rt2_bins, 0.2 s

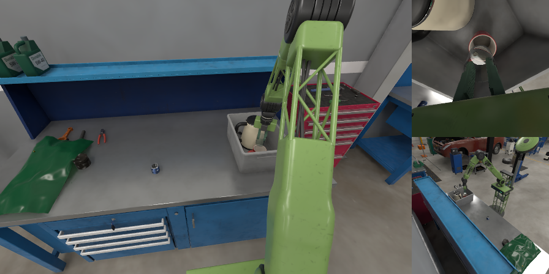R 763 -236 175, 0 0 -100, -50 -86 0, 24. Base. Camera 25 184 854, 76 -10 -64, -13 -99 0

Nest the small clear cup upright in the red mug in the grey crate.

0 128 128 121 128 128 128 192 128 128 128
